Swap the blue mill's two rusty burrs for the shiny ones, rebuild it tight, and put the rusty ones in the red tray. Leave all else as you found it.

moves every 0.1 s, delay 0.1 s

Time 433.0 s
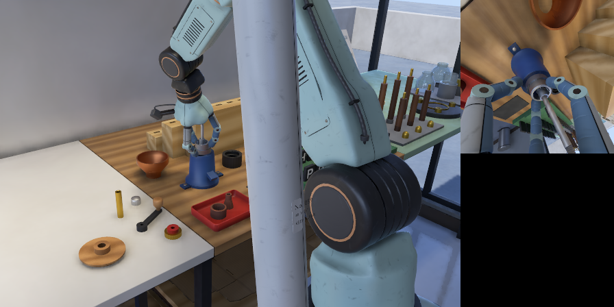C525 R481610503514593533537464586043t500464647i525511650m477510650e512501424

R500504501
hold
hold
hold
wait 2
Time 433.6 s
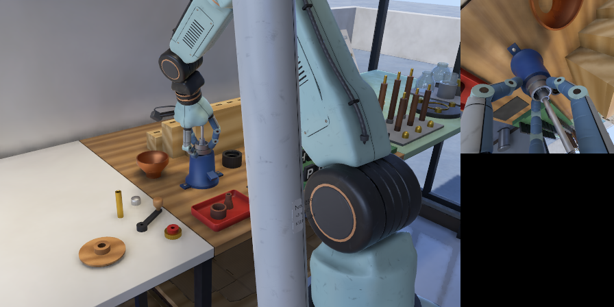C525 R481611503514593533537464586044t500464647i526512651m476511651e512501424

Ri494499499m506499499
Ri499500500m501500500
Rt500498500i502501500m498501500
Rt500495500i504502499m497502499
Rt500490500i511508497m489508497
Rt500482500i519513496m480514496
Rt500488500i514510497m485511497
Rt500497500i507505499m492506499
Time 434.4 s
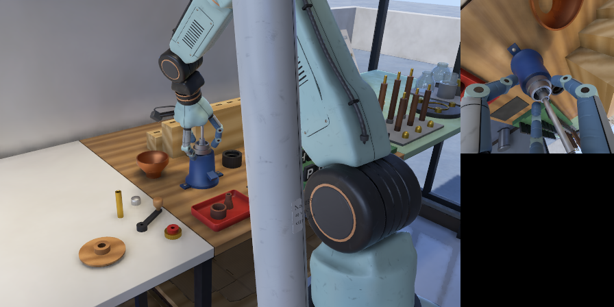C525 R481611503514593533537464586075t500449647i539521648m462520648e512501424

Rt500505500i500501500m499502500
hold
Rm501500500
hold
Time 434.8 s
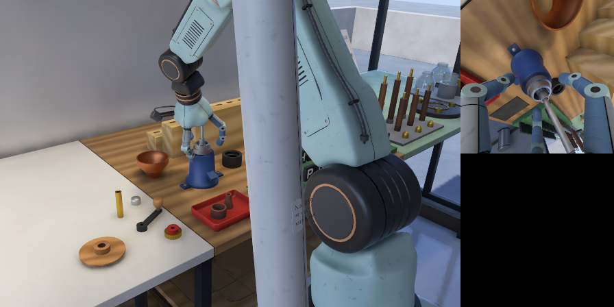C525 R481611503514593533537464586079t500452647i541523647m459524647e512501424

R501500500t500501500
hold
R501496501499499500500
R501487501499498500500
R503475502499493501500
R508464504498485501500
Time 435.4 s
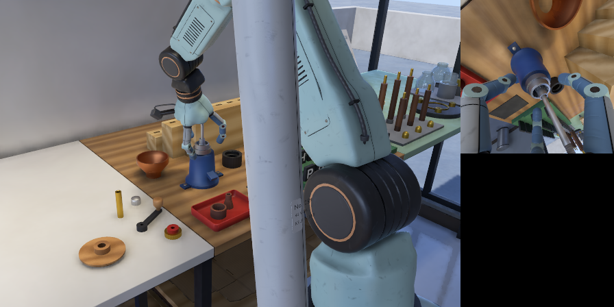C525 R481608503514593533534464587079t500453647i541523647m459524647e514499422

R515464510498478500500
R521474519499475500500
R527491528499472500500
R532507534499468500500
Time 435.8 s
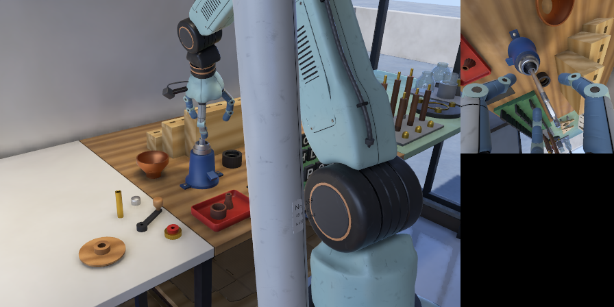C525 R488595509502594534505466594079t500453647i541523647m459524647e521495419

R534521536499465500500
R532532535499463500500
R527540531499464500500
R520544522500468500500
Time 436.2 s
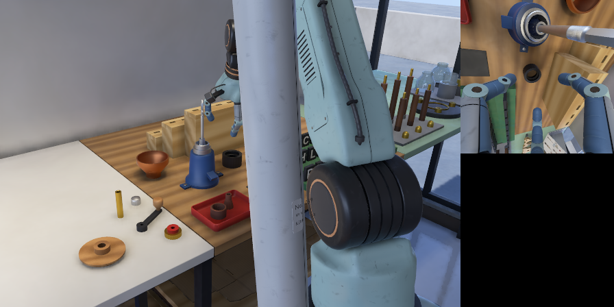C525 R502605524485595529458467585079t500453647i541523647m459524647e526503435

R512542513501475500500
R505533506501485499500
R501521502500493499500
R500510500
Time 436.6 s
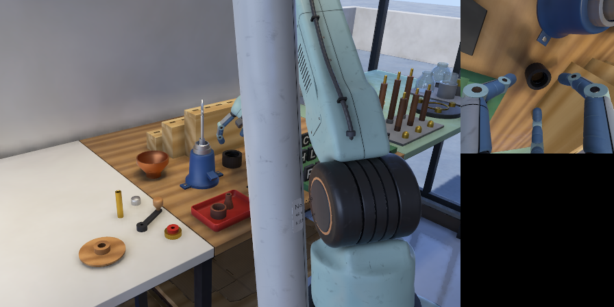C525 R507621529478595523434468568078t500453647i541523647m459524647e528511445

hold
hold
hold
hold
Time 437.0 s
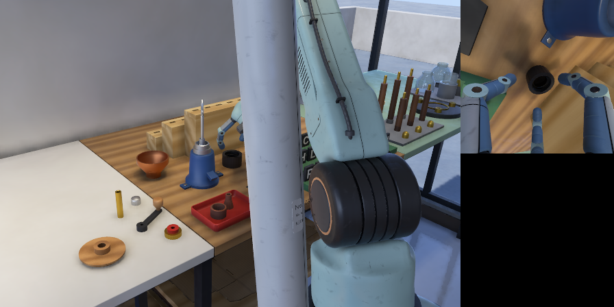C525 R507623529477595522433468567078t500453647i541523647m459524647e528512445

R499506500
R499512500501500500500
R499516501
R500516500
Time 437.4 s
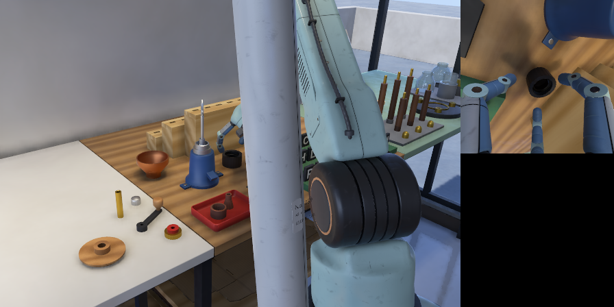C525 R506627529477595523433468567078t500453647i541523647m459524647e528514446

R500515500
R500512500
R500508500
hold
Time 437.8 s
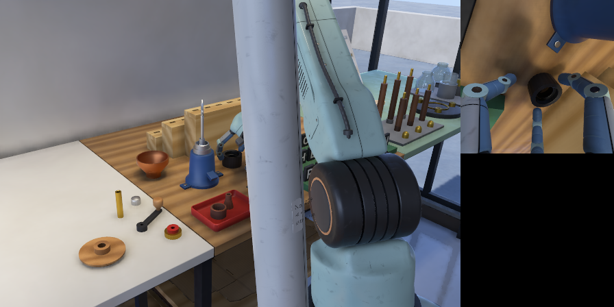C525 R506632529477595523433468567078t500453647i541523647m459524647e527516449

hold
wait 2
Ri488494500m511493500
Ri489494501m510494501
Ri489494501m510494501
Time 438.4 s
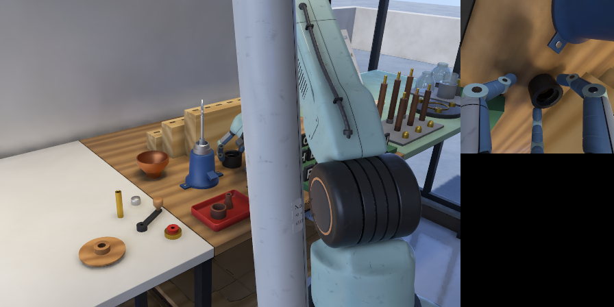C525 R506632529477595523433468567069t500453647i535520648m465520647e527516449

Ri489494500m510495500
Ri487494499m512495499
hold
Ri488496498
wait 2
R501495500
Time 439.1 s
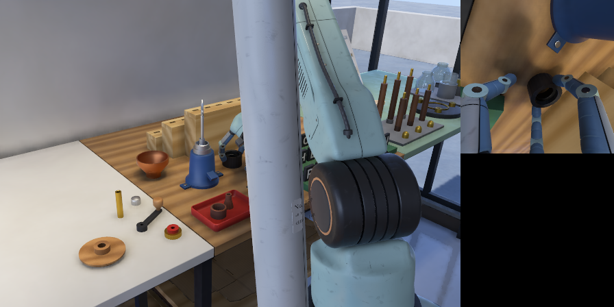C525 R506632529477594524433467567067t500453647i534518649m466518649e527516448

R501485500499498500500
R501470500500492500500
R501457500500486500500
R500446500500480500500
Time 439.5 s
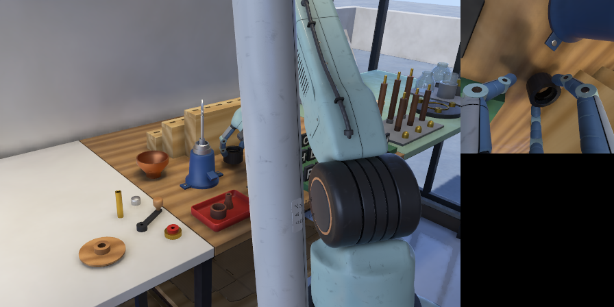C525 R507623529475595521428467561066t500453647i534516649m466516649e529511445

R499441499499475500500
R496439498499471500500
R493438495500468500500
R489440490500467500500
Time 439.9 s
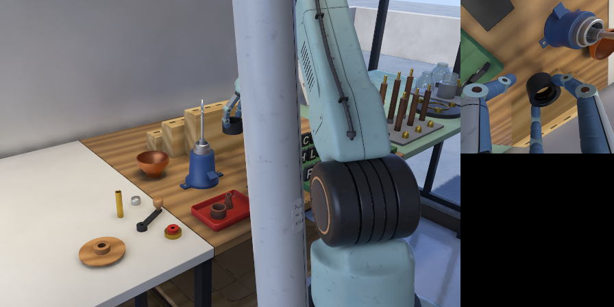C525 R505598528469595510410468530066t500453647i534516649m466516649e531506440

R485444486499466500500
R479449480499465500500
R473455475499464501500
R470464471499467501500
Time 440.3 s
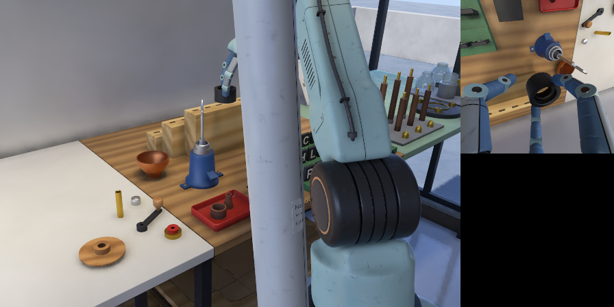C525 R498574521469595494407468482066t500453647i534516649m466516649e529505438

R471475472500470500500
R476494478500476500500
R483514485499480500500
R490535495499479501500
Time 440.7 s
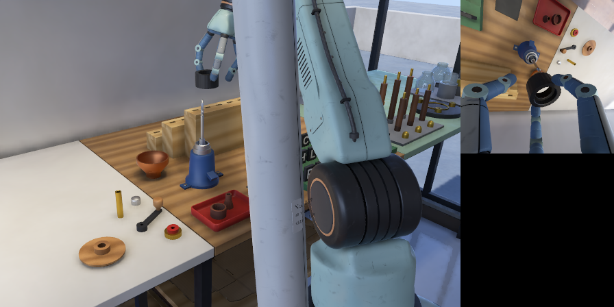C525 R487567510474595482422468446066t500453647i534516649m466516649e524505437

R494550501499475501500
R496557504499475500500
R496559503500476500500
R497551502500482500500
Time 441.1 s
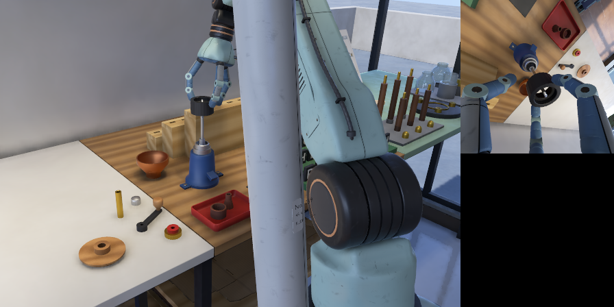C525 R484589509481594473446467422066t500453647i534516649m466516649e520515445

R498540501500488500500
R499527501501494500500
R500516500
R500506500
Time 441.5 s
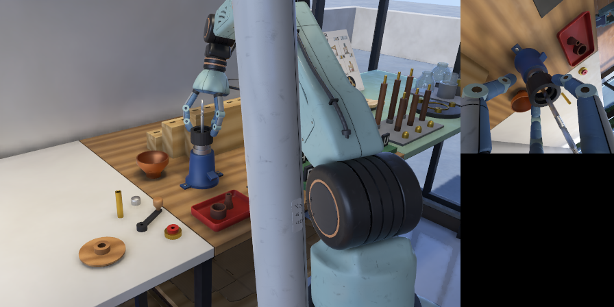C525 R484604510486594470459467415066t500453647i534516649m466516649e518520449

hold
hold
hold
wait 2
R501500500499500501500
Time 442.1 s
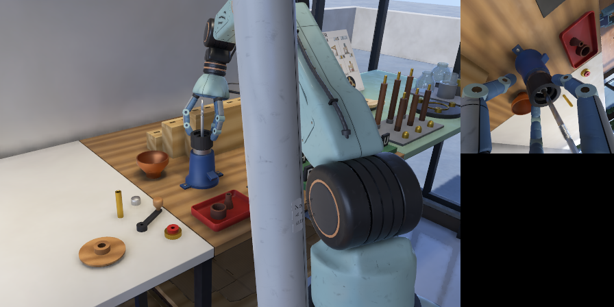C525 R484605510486595471459468415066t500453647i534516649m466516649e518520449

R501501500
R500503501499500500500
R500505500
R500506500
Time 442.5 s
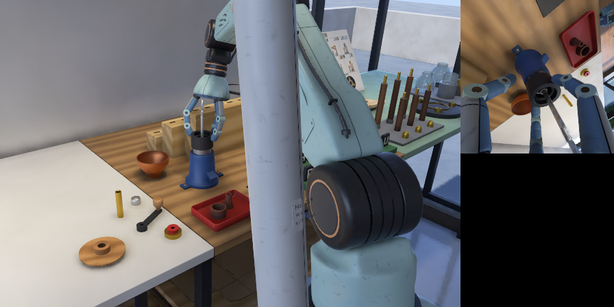C525 R484607510485594470459466415066t500453647i534516649m466516649e518521450

R500504500
hold
hold
hold
hold
hold
R500501500
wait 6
R502502499500512500500
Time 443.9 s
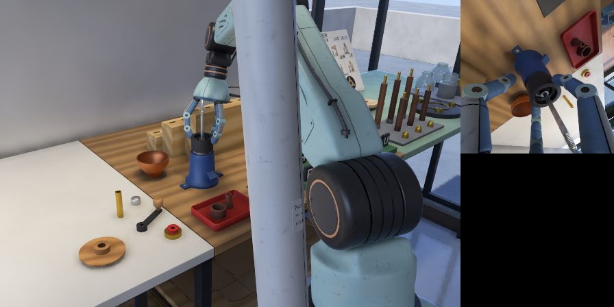C525 R484607510485594469459466415066t500453647i534516649m466517649e518521450

R504502497500526500500
R506501494500540500500
R506501492500550500500
R505502490501556500500
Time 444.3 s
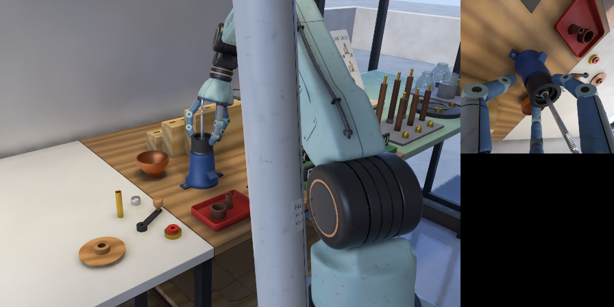C525 R485608508474594478427466441065t500453647i534515649m466517649e522512443

R503502489501556500500
R500501489500557500500
R498502489500554500500
R497502490500549500500
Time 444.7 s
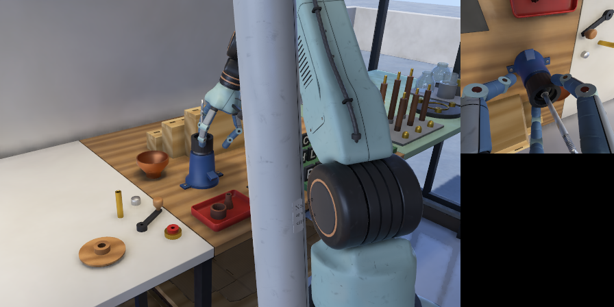C525 R486608505466594505407466514065t500453647i534514649m465517649e524499429

R496502491500544499500
R495502493499538499500
R495502495500535500500
R495502496500530500500
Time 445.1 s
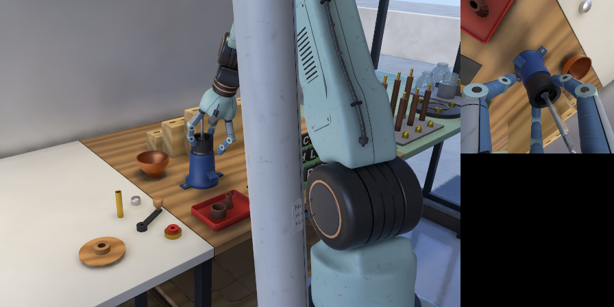C525 R485608502476594524433466566066t500453647i533515649m465518649e523495421

R495501497500527499500
R495501498500527499500
R495502498500526500500
R495501499500527500500
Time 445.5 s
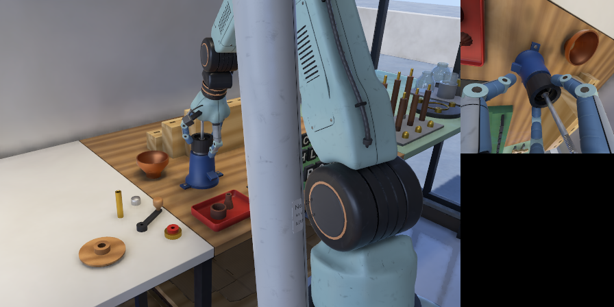C525 R483608501487594532465465587066t500453647i533515649m465518649e520495419

R494501499499528499500
R493501500500531499500
R493501501500534500500
R492501502500540500500
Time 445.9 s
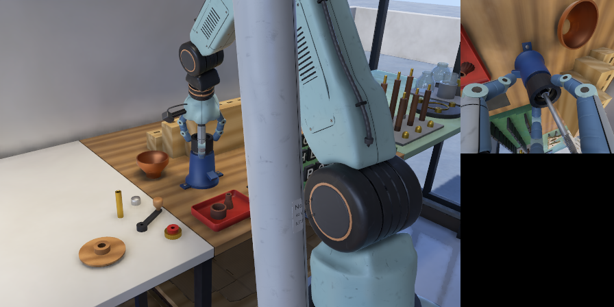C525 R481608501502594534506466594066t500453647i533515649m465518649e516497420

R491501504500546499500
R491501506500551499500
R492501508500555500500
R493501510501557500500
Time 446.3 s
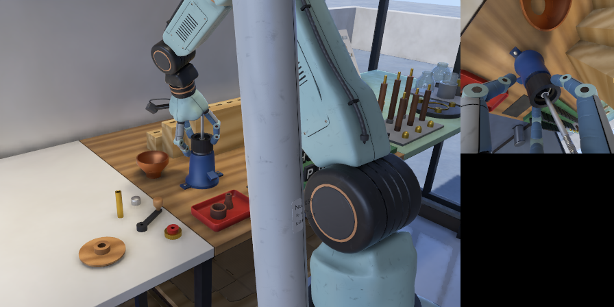C525 R478608502523594524565466569066t500453647i533515649m465518649e507506428

R495501511501557500500
R497501511500556500500
R499501512500556500500
R502501512500557500500
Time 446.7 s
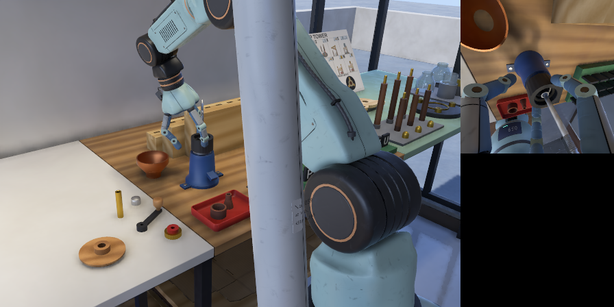C525 R477608506534594499594466497066t500453647i533515649m465519649e502520441

R503500510500554500500
R504500508500544500500
R504501506500533500500
R502500503500518500500
